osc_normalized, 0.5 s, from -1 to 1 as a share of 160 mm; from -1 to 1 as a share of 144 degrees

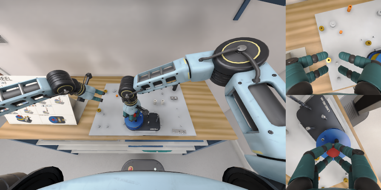R 369 54 101, -1 -1 -100, -84 55 0, 3, tips 19 -10 130, 19 9 130, -19 10 130, -19 -9 130. L 464 266 144, 41 -11 -90, -25 -97 0, 21, tips 19 18 109, 19 -18 109, -19 -19 109, -19 19 109. Base. Head 0 52. Camera 130 2 582, 62 0 -78, 0 -100 0

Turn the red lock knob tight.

[0.000, 0.001, -0.005, -0.001, -0.002, -0.113, 0.59, -0.002, -0.068, 0.005, 0.000, 0.087, 0.009, 0.000, 0.081, 0.008, 0.000, -0.087, 0.009, 0.000, 0.000, 0.000, 0.000, 0.000, 0.000, 0.63, 0.000, 0.000, 0.000, 0.000, 0.000, 0.000, 0.000, 0.000, 0.000, 0.000, 0.000, 0.000, 0.000, 0.000, 0.000, 0.000, 0.000]
